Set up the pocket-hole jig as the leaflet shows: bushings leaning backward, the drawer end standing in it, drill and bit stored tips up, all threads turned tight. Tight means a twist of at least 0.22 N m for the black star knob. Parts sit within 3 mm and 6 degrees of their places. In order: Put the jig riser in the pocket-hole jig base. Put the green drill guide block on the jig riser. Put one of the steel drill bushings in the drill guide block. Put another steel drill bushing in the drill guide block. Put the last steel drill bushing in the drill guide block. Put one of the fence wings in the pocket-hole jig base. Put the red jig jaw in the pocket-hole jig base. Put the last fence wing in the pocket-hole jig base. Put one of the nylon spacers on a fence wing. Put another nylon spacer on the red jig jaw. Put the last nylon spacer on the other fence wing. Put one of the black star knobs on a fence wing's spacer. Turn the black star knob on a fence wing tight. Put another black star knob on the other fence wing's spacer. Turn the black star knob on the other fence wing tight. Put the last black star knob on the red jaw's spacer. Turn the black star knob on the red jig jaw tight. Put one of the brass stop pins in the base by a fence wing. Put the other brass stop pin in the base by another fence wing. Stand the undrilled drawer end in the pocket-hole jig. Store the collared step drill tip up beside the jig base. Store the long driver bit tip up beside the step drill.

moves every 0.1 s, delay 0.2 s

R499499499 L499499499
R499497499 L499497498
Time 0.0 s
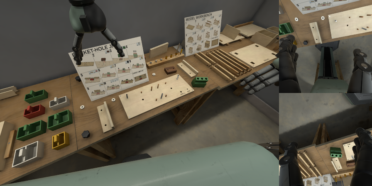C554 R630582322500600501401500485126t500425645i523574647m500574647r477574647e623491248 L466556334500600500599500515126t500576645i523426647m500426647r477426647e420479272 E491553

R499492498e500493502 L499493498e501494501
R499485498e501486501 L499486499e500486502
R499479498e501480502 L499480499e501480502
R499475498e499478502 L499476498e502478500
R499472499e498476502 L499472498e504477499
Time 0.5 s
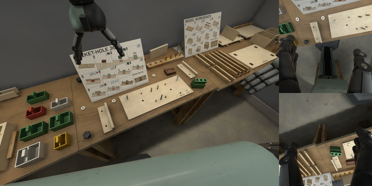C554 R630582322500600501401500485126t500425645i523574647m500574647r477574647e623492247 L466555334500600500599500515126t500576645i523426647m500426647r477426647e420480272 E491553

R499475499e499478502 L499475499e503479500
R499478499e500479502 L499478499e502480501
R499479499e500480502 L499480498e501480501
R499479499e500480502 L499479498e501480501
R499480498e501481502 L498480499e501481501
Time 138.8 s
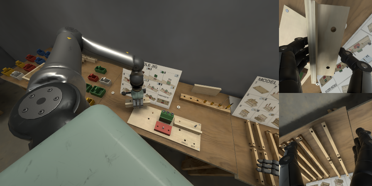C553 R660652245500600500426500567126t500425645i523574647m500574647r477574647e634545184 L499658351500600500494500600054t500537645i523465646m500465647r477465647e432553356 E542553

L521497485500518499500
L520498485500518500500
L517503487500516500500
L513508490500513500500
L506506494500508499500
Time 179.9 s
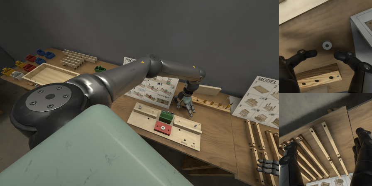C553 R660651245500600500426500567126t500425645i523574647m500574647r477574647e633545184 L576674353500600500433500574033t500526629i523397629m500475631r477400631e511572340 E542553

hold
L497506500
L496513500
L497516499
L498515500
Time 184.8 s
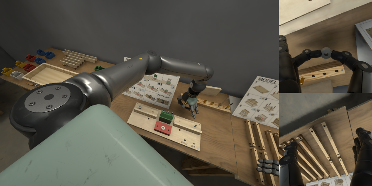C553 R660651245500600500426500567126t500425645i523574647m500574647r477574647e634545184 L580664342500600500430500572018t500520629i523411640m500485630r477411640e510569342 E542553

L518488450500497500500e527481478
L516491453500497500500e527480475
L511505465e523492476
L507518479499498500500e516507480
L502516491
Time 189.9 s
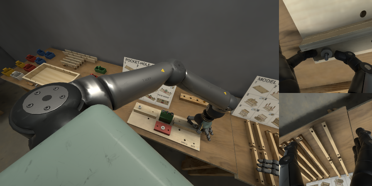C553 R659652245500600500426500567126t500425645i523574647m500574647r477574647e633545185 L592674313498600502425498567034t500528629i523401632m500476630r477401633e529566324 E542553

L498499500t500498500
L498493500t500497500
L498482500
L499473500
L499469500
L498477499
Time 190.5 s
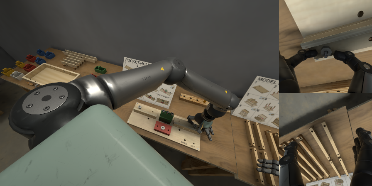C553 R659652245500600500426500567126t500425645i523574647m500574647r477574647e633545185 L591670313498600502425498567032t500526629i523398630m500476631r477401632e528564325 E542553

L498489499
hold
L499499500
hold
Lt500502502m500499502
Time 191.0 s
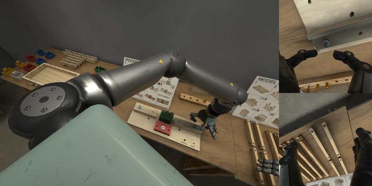C553 R659652245500600500426500567126t500425645i523574647m500574647r477574647e633545185 L592661313498600502425498567031t500525629i523398630m500476631r477401632e528559327 E542553

Lt500510510m500488510
Lt500528517m500470516
Lt500541515m500461514
Lt500538508m500466507
Lm500480501
Lt500516498m500488499
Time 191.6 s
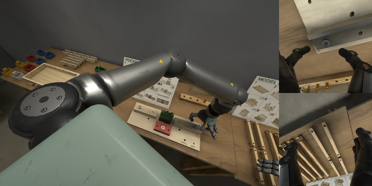C553 R659652245500600500426500567126t500425645i523574647m500574647r477574647e633545185 L592661313498600502425498567078t500546645i523398630m500450646r477401632e528559327 E542553

L498499500
hold
hold
L493487504t500497500m500504500r500497497
L485475510t500493500m500507500e490479515
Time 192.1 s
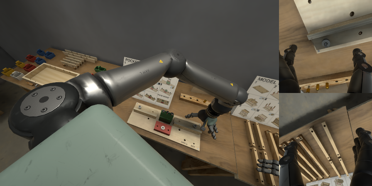C553 R659652245500600500426500567126t500425645i523574647m500574647r477574647e633545185 L592661313498600502425498567126t500575645i523398630m500426647r477401632e527559327 E542553

L473474519t500490500m500510500e481470524
L462480525t500489499m500510499
L457482529t500490499m500511499
L457483530t500492500m500511500
L458484529t500494500m500511500
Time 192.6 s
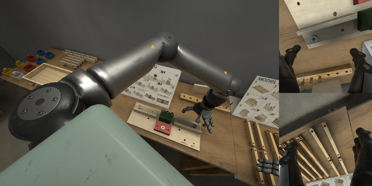C553 R659651245500600500426500567126t500425645i523574647m500574647r477574647e633545185 L581651320499600502425498567112t500566645i523398630m500437647r477401633e518548338 E542553

L458484528t500494500m500511500e461486522
L456486527t500494500m500511500
L454490526t500492499m500512500
L452493527t500492499m500512500
L452495527t500491500m500512500
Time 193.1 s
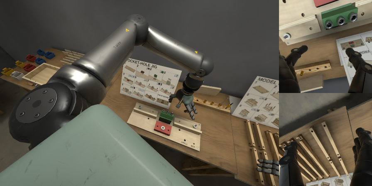C553 R660652245500600500426500567126t500425645i523574647m500574647r477574647e633545184 L558643336499600502425498567086t500556645i523398630m500453646r477401633e495541353 E542553

L452499524t500491500m500505500e456496509
L451502523t500491500m500505500
L451504522t500491500
L451506520t500491500
L450508520t500494500m500501500
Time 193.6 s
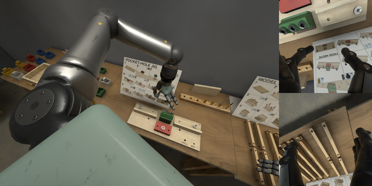C553 R660652245500600500426500567126t500425645i523574647m500574647r477574647e634545184 L533642349499600501425498567062t500545645i523398630m500465647r477401633e468539359 E542553

L451510519t500497500i500501501m500506499r500497497
L451512519i500499499m500501500r500496496
L452512518500499500500t500496500
L451512518t500497500i500500499m500501500r500496496
L451512518t500494499i500504503m500507499r500498498
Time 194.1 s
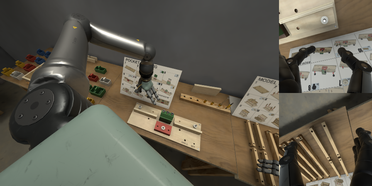C553 R660651245500600500426500567126t500425645i523574647m500574647r477574647e634545184 L507647360499600501426499567050t500538645i523398630m500470646r477402633e441543358 E542553

L450512518500499500500t500498500i500499500m500499500r500496496
L451512518r500498498
L451512518500499500500
L451512517
L450512515500499500500
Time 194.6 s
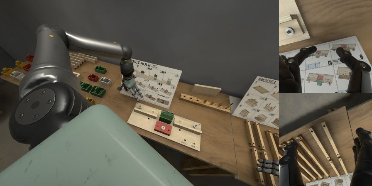C553 R660651245500600500426500567126t500425645i523574647m500574647r477574647e634545184 L480654370499600500424499566045t500534645i523398629m500471646r477403634e418549350 E542553

L449512513m500499500
L449511508501499499500
L449510501
L450507490r500496497
L455505478e472506468
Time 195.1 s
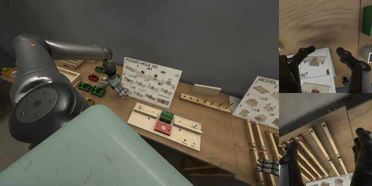C553 R660651245500600500426500567126t500425645i523574647m500574647r477574647e634545184 L453661378500600500423501564048t500534645i523397629m500468646r477404635e402553338 E542553

L466501464500500501500e471509462
L477497455r500496496
L483495449r500496496
L487496450
L491504461
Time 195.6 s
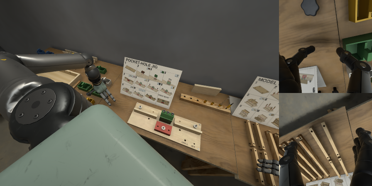C553 R660651245500600500426500567126t500425645i523574647m500574647r477574647e635545185 L432663364500600500423500564048t500534645i523397629m500468646r477401632e386557318 E542553

L493511473e494502484
L496508486e497502492
L499503495e499503497
Le501501502
hold
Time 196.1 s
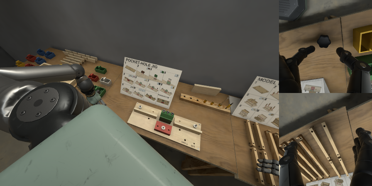C553 R660652245500600500426500567126t500425645i523574647m500574647r477574647e635545185 L428665346500600500423500564048t500534645i523397629m500468646r477401633e379558304 E542553

hold
hold
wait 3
L500500499
hold
hold
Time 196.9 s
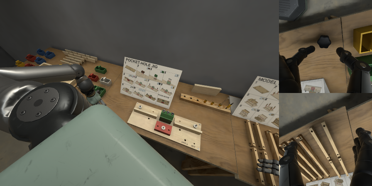C553 R660651245500600500426500567126t500425645i523574647m500574647r477574647e635545185 L428665346500600500423500564048t500534645i523397629m500468646r477401633e379557304 E542553

L500499499
L500503498
L500511495
L499517495
L499519497e505496513
L500515499e505494514
Le503496508
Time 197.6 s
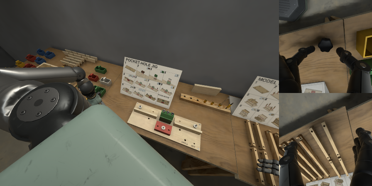C553 R660651245500600500426500567126t500425645i523574647m500574647r477574647e635545185 L428670345500600500423500564048t500534645i523397629m500468646r477401633e380557306 E542553

hold
hold
L499499498
hold
Lt500498500m500501500
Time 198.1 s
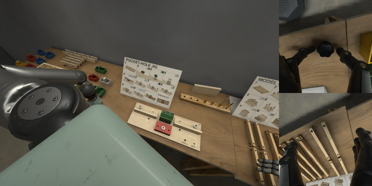C553 R660652245500600500426500567126t500425645i523574647m500574647r477574647e634545185 L428674345500600500423500564048t500534645i523397629m500468646r477401633e381556309 E542553

Lt500495500m500505500
hold
Lt500495500m500505500
Lt500495500m500505500
Lt500495500m500505500
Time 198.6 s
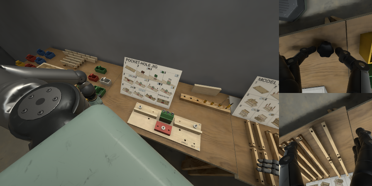C553 R660652245500600500426500567126t500425645i523574647m500574647r477574647e634545185 L428674345500600500423500564041t500531645i523397629m500472646r477401633e381556309 E542553

Lt500495500m500505500
Lt500495500m500505500
Lt500498499m500503499r500496497
Lt500494498i500504503m500509497r500498498
Lt500491497i500506505m500515495r500502502
Lt500489497i500506505m500516495r500506505
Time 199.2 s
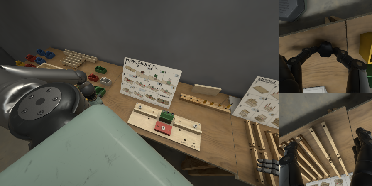C553 R660652245500600500426500567126t500425645i523574647m500574647r477574647e634545185 L428674345500600500423500564032t500526645i523397629m500476647r477401632e381556309 E542553

Lt500489497i500506505m500516495r500506505
Li500506505r500506505
Li500507505r500507505
Li500507504
Li500507504
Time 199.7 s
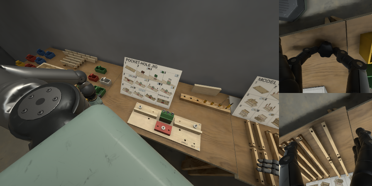C553 R660652245500600500426500567126t500425645i523574647m500574647r477574647e635545185 L428674345500600500423500564030t500525645i523405635m500478646r477405636e381556309 E542553

L500498499i500507504
L500490499i500507504r500499499
L502482502i500507504
L509484517i500507503
L518492533
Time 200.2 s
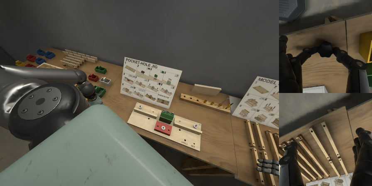C553 R660652245500600500426500567126t500425645i523574647m500574647r477574647e635545185 L428672344500600500423500564030t500525645i523415642m500478646r477414642e381556308 E542553

L524499543
L526504544
L531503539
L538499532
L544494522501499500500
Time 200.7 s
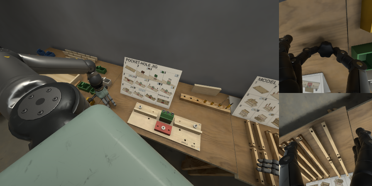C553 R660652245500600500426500567126t500425645i523574647m500574647r477574647e634545185 L438669362500600500423500564030t500525645i523422645m500478646r477416643e390555325 E542553

L548490512501498500500
L550487503500495499500
L551485498500492499500
L550484494500491500500
L550483491500491500500
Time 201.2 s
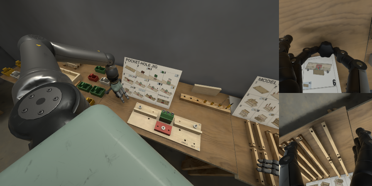C553 R660652245500600500426500567126t500425645i523574647m500574647r477574647e634545185 L462666373500600500421500561030t500525645i523422645m500478646r477416643e408554343 E542553

L548483488500491500500e536494520
L548482487500491500500e537492518
L547483487500491500500e539494516
L548483486500491499500e540494515
Re500498504 L548483486499491499500e543490513
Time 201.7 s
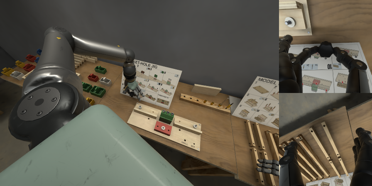C553 R660652245500600500426500567126t500425645i523574647m500574647r477574647e634545184 L489657369500600500411500546030t500525645i523422645m500478646r477416643e426551353 E542553

L549483486499491500500
L547484486500491500500
L548484484500491499500
L547487483500491500500
L547489481500491500500e550491500
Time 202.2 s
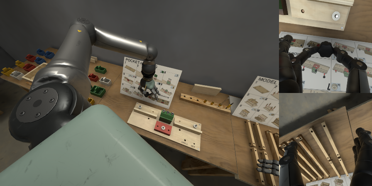C553 R660651245500600500426500567126t500425645i523574647m500574647r477574647e634544184 L516648361500600500405500530030t500525645i523422645m500478646r477416643e449547360 E542553

L547491478500491500500e551491497
L546493476500491499500e550490493
L546497474500491499500e551491490
L543498474500492500500e548498488
L543500471499491500500e547504486
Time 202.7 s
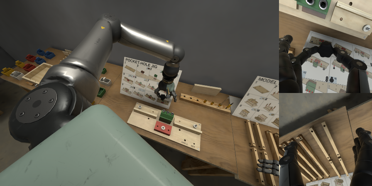C553 R660651245500600500426500567126t500425645i523574647m500574647r477574647e634544184 L542643351500600500401500513030t500525645i523422645m500478646r477416643e475542359 E542553

L542504469500491499500e546508483
Re500504502 L539506468500491499500
L538507467500491499500
L537508466500492500500e542511476
L537508466500493499500e541509471
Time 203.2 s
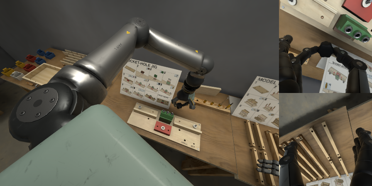C553 R660651245500600500426500567126t500425645i523574647m500574647r477574647e633544184 L566644335500600500400500496030t500525645i523422645m500478646r477416643e500544350 E542553

Re500502504 L537510466e540511469
L536511468e538512465
Re500505503 L527514475500500500500
L518516483
L506514491
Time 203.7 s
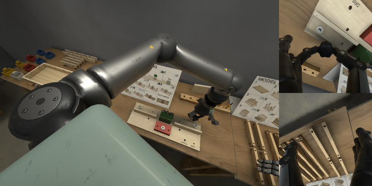C553 R659653245500600500426500567126t500425645i523574647m500574647r477574647e633545185 L587651317500600500401500486030t500525645i523422645m500478646r477416643e521551335 E542553

hold
hold
hold
hold
hold
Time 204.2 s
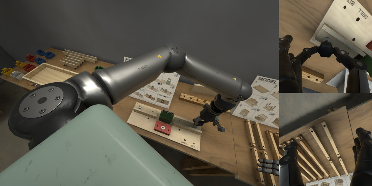C553 R659651245500600500426500567126t500425645i523574647m500574647r477574647e633544184 L592655312500600500401500486030t500525645i523422645m500478646r477416643e526555329 E542553

hold
hold
hold
L497500501
L497502501
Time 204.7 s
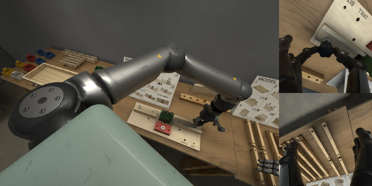C553 R659651245500600500426500567126t500425645i523574647m500574647r477574647e633544185 L592655312500600500401500486030t500525645i523422645m500478646r477416643e526555329 E542553

L497503501e503499497
L497503501e504499497
L498503501e501503498
L497504501e500505499
L497503501
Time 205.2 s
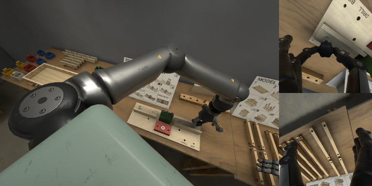C553 R659652245500600500426500567126t500425645i523574647m500574647r477574647e633544185 L592657313500600500401500486030t500525645i523422645m500478646r477416643e526555329 E542553

L498503500
L498504500
L498503500
L498503500
L498504500
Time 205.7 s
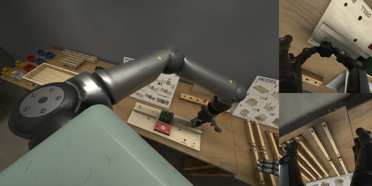C553 R659651245500600500426500567126t500425645i523574647m500574647r477574647e633544185 L591659313500600500401500486030t500525645i523422645m500478646r477416643e526556329 E542553

L498504500
L498504500
L498504500
L498499500
hold
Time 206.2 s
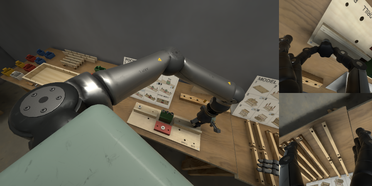C553 R659651245500600500426500567126t500425645i523574647m500574647r477574647e633544185 L591661313500600500401500486030t500525645i523422645m500478646r477416643e526558329 E542553

hold
hold
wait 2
Lt500488497m500518494
L498500500501503501500t500488496m500519493
L498500500501521501500
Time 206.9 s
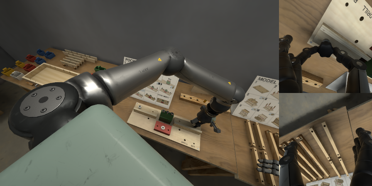C553 R659651245500600500426500567126t500425645i523574647m500574647r477574647e633544185 L591661313500600500401500486030t500525645i523422645m500477646r477416643e526558329 E542553

L498500500500540500500t500488496
L498500500500549500500
L498500500500550500500e507486493
L498500500500550500500
L497500500500550500500
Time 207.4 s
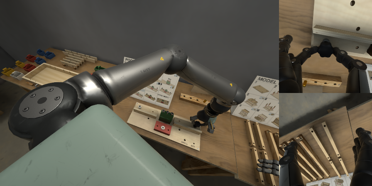C553 R659651245500600500426500567126t500425645i523574647m500574647r477574647e633544185 L591661313500600501406499535029t500524645i523422645m500477646r477416643e528554328 E542553

L497499500500551500500e505492495
Re500500503 L498499500501550500500e503499495
L498500500501550500500e503501497
L497499500500550500500e501501498
L498499501500550501500e503502497
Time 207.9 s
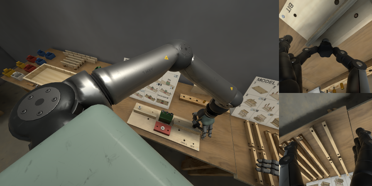C553 R659652245500600501426500567126t500425645i523574647m500574647r477574647e633545185 L591663313500600501474499597029t500524644i523422645m500477646r477416643e529549325 E542553

L498499501500550500500e501503499
L498499500500549500500e502502498
L498499500501549500500e503501497
L498499501501549500500e502503498
L498499501500550500500e501503499
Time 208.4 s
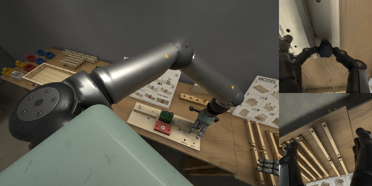C553 R659651245500600500426500567126t500425645i523574647m500574647r477574647e633544185 L591661313500600500564500577029t500524644i523422645m500477646r477416643e529548325 E542553

L498499501500551500500e502501499
L498499501500551500500e502502498
L498499501500550500500e502503499
L498499500500549499500e501501500
L498499500500551499500e501499499
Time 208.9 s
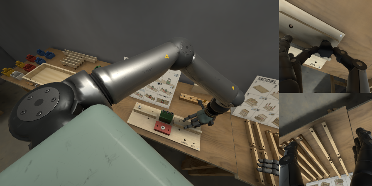C553 R659651245500600500426500567126t500425645i523574647m500574647r477574647e633544185 L591662313499600500600501492029t500525645i523422645m500478646r477416643e529549325 E542553

L498499500500551500500e503500498
L498499500500549500500e502501497
L498499500500549500500e502501497
L498499500500550500500e502502497
L498499500500546500500
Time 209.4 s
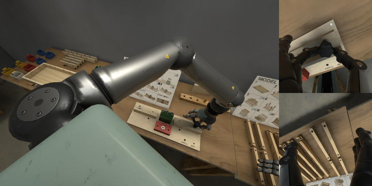C553 R659651245500600500426500567126t500425645i523574647m500574647r477574647e633544185 L591661313499600500552500415029t500525645i523422645m500478646r477416643e529548325 E542553

L498499500500529500500
hold
hold
hold
Lt500494498m500510497r500497499
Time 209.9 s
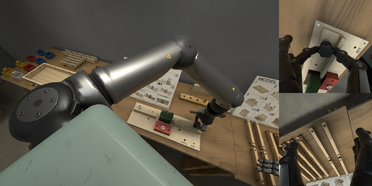C553 R659651245500600500426500567126t500425645i523574647m500574647r477574647e633544185 L591661313499600500491500400029t500525645i523422645m500478646r477416643e530546324 E542553

L498500500500496499500t500499500m500501500r500499500
L498500500500478499500t500501500m500499500
L498500500500458500500r500502501
L499500500500449500500t500501500m500499500r500501500
L499499500500447500500t500501500i500498499m500499500r500501501
L499499500500448500500t500504500i500495498m500495500r500498499
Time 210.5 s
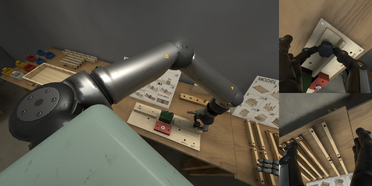C553 R659651245500600500426500567126t500425645i523574647m500574647r477574647e633544185 L591662313500600500523500403033t500526645i523422645m500476646r477415643e529549326 E542553

L498499500500448500500t500505500i500496498r500499500
L498499500500447500500t500504500m500497500r500497498
L498499500500448500500t500502500i500489494m500498500r500490493
L498499500500447500500i500488493r500489492
L498499500500447500500i500487492r500490493e499506499
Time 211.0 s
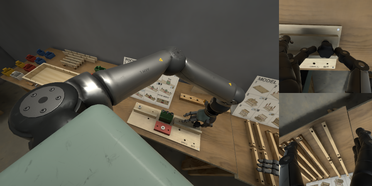C553 R659651245500600500426500567126t500425645i523574647m500574647r477574647e633544185 L591662313499600500594501467041t500531645i523418643m500472646r477414642e527558328 E542553

L498500499500448500500i500489492r500488490e503498497
L499499499500447499500i500491493e503499498
L499499499500447500500i500493495e501501497
L498499500500448500500r500494495e502500497
L498499500500447500500i500498498r500494495e503501497
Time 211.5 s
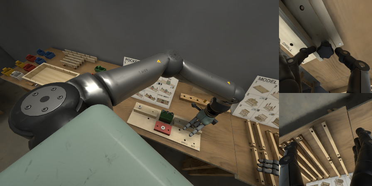C553 R659651245500600500426500567126t500425645i523574647m500574647r477574647e633544185 L591662313500600500578500563042t500531645i523402633m500471646r477404635e526560329 E542553

L498499500500448500500e503501497
L498499500500448500500e503501497
L498499500500448500500e503501497
L498499499500447500500e502501497
L498499499500448500500e502500497
